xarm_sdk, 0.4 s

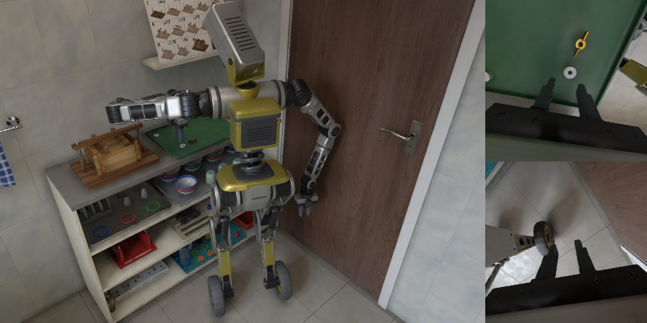R 81 -330 465, 0 0 -100, 0 -100 0, 30. L 330 254 879, 0 0 -100, -91 -41 0, 38. Base. Camera -1228 371 1743, 81 -23 -55, -27 -96 0
right.set_servo_cartesian([81.1, -330.3, 465.4, 180.0, -0.1, 0.0])
right.set_gripper_position(233)
left.set_servo_cartesian([329.9, 254.1, 879.1, -179.9, 0.1, -65.6])
left.set_gripper_position(296)
base.move(0.0, 0.0, 0.0)

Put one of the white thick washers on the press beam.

right.set_servo_cartesian([81.0, -330.2, 465.6, 180.0, -0.1, 0.0])
left.set_servo_cartesian([330.3, 242.0, 858.9, -179.9, 0.1, -65.1])
